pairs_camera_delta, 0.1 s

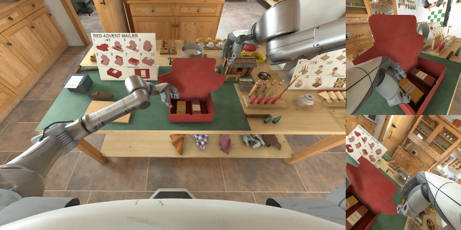R 234 -241 576, -4 46 89, -19 -88 45, 30, tips 15 28 134, 25 74 136, 6 74 136, -12 75 132. L 4 -76 724, 48 62 63, -45 78 -43, 45, tips 14 -20 134, 25 -81 135, 7 -82 135, -12 -82 131. Base. Head 0 54. Camera 1427, 0 -58 -82

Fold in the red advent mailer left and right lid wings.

R: position x=-8 y=-21 z=-4 rotation rx=-0.1 ry=+3.9 rz=+4.6 grip=-1 thumb thumb_x=-1 thumb_y=+0 thumb_z=-1 index index_x=+0 index_y=+1 index_z=+0 middle middle_x=+0 middle_y=+1 middle_z=+0 | L: position x=-6 y=+2 z=-2 rotation rx=-3.6 ry=-2.1 rz=-8.6 grip=+1 thumb thumb_x=+0 thumb_y=+0 thumb_z=+0 index index_x=+0 index_y=+0 index_z=+0 middle middle_x=+0 middle_y=+0 middle_z=+0 ring ring_x=+0 ring_y=+0 ring_z=+0 | base forward=+0 left=+0 turn_left=+0.0
